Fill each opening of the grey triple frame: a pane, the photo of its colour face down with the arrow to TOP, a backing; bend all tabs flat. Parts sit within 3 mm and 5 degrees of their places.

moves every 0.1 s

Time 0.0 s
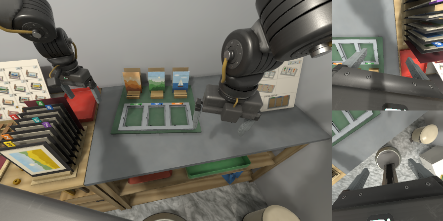C547 R535581307500600500598500479110e578473274 L421596355500600500402500522110e387497310 E512548

hold
R500498500 L500497500
R500492500e500492500 L500491500e500492500
R500483500e500483500 L500483500e500483500
R500475499e500476499 L501476500e500477500
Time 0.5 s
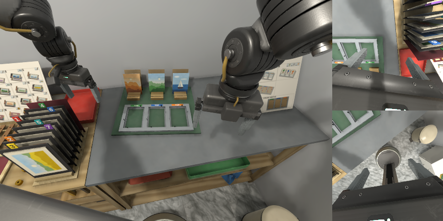C547 R535580307500600500598500479110e578474274 L420595355500600500402500522110e387498309 E512548

R500471499e501475497 L500472499e501474498
R500473499e501476498 L500473499e500475498
R500476500e500477499 L500475500e500476499
R501478500e500478500 L501478500e500478500
R500479501e500478500 L500479500e500478501
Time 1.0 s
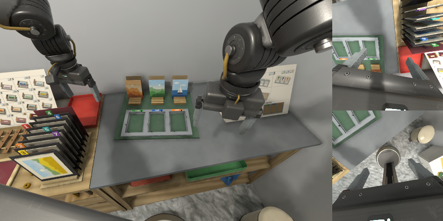C547 R535579307500600500598500479110e578474273 L421594355500600500402500522110e387497309 E512548

R500479500e500478501 L500479500e500479501
R500481499e499479502 L500480500e500479501
R500486499e499482504 L500485500e500482503
R500493500e499490504
hold
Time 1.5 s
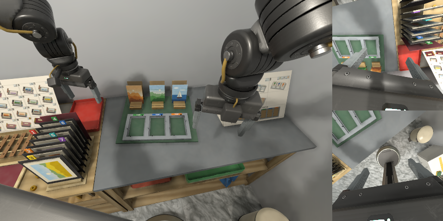C547 R535581307500600500598500479110e578474275 L420596355500600500402500522110e387497310 E512547

hold
hold
hold
hold
B500500496
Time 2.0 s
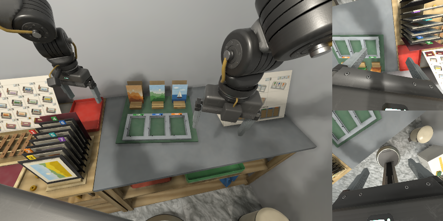C547 R535581308500600500598500479110e578474275 L420596355500600500402500522110e387497310 E512548

B500500486
R501500500 B500500473
L503499501 B500500459
B500500448
R504500499 L504499500 B500500439
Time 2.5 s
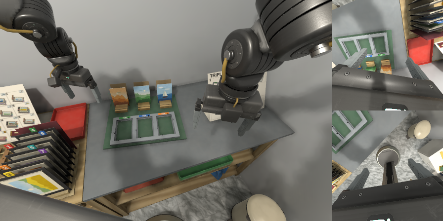C547 R535581307500600500598500479110e577474276 L421596355500600500402500522110e386497307 E512548

B500500432
B500500428
B500500426
B500500428
B500500431
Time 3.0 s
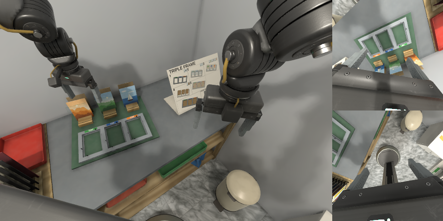C547 R535581307500600500598500479110e577473276 L421596355500600500402500522110e385497307 E512548

B500500437
B500500445
B500500457
B500500469
R498500500 L498500499 B500500482
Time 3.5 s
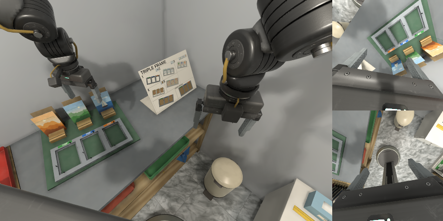C547 R535581307500600500598500479110e578474275 L421596355500600500402500522110e386497309 E512548

L497500499
R497500500
R498499500
hold
hold
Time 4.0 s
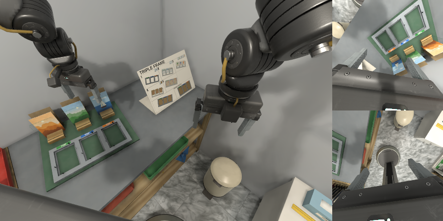C547 R535581307500600500598500479110e578474274 L421596355500600500402500522110e387497310 E512548

hold
E505499
E527494
E557488
E586482
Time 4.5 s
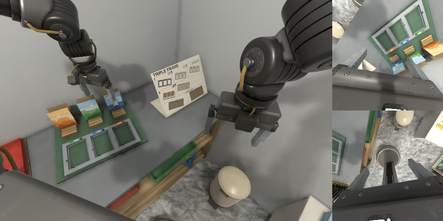C546 R546581301500600500594500465110e584474262 L439596364500600500406500535110e400498324 E520546

E598480
E589482
E561487
hold
hold
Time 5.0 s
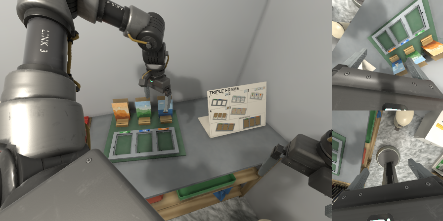C541 R568583279500600500575500433110e589476229 L492598376500600500426500567110e440499353 E541541

hold
hold
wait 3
L499500501
L495499504502502500500
L489498508504504500500
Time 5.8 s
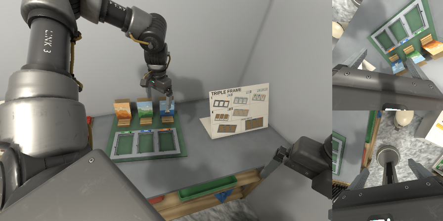C541 R568583278500600500574500433110e589476228 L491598378500600502427499569110e441499354 E542541

L482497512507506500500
L474497517510508500500
L468497520512510500500e473497490
L462496522513512501500
L459495522515514503500
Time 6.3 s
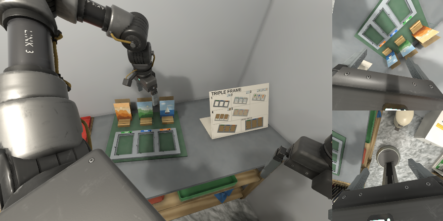C541 R568583278500600500574500433110e589476228 L477596387502598520440485578110e429498350 E542541

L455496523517516505500e460505486
L454498521518518506500e458508484
L453500518518519508500e457513484
L456502514518520510500
L459505510518522513500
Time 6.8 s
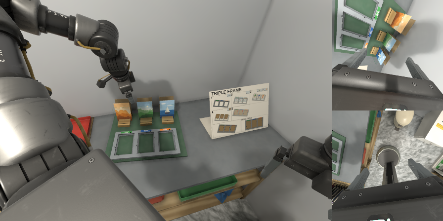C541 R568583278500600500574500433110e589476228 L454596397501588548471454584110e407504343 E542541

L465508506518523515500
L474510502518524516500e463535489
L482517499515524518500e466544494
L489529498509525520500e474554502
L496541497503525522500e484561510
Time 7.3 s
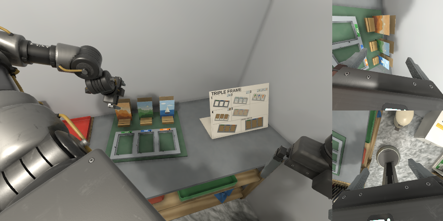C541 R568583278500600500574500433110e589476228 L444606397503575566523435572110e389523339 E542541

L505548497500526523500e492564514
L514548495499527523500e501562516
L523543494500528522500e507560517
L529538493500529521500
L534533492501529520500
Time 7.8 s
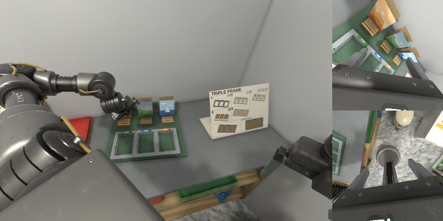C541 R568583278500600500574500433110e589476228 L454628394506576564575454548110e389554346 E542541

L536528492502528519500e521543517
L536522493503526518500e525537517
L535516495504524516500e525530515
L531513495503521513500e522524511
L527509495503518511500e518518510
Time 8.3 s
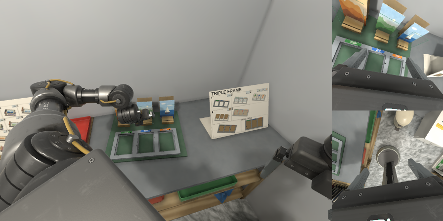C541 R568583278500600500574500433110e589476228 L471637391512576564597477509110e401571353 E542541

L521505496503514508500
L516503497502510506500
L509502498501505503500
L504501499501502501500
hold
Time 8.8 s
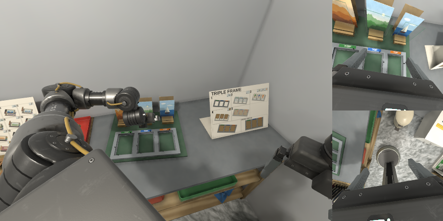C541 R568583278500600500574500433110e589476228 L476639390514574565599485496110e406576355 E542541

L499500499500500500500
hold
L500499500
L504500504502500501500
L509502511505499502500e515505507
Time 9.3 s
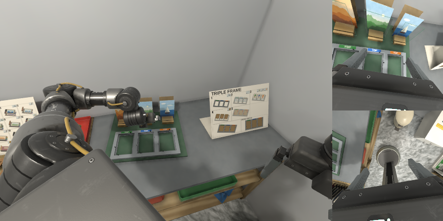C541 R568583278500600500574500433110e589476228 L477639391514574566599486496110e407577356 E542541

L518506523510497503500e530509513
L528508536515496505500e543518515
L535510543518495506500e545524513
L535511542518495506500e541513511
L531510539518494506500e539498514
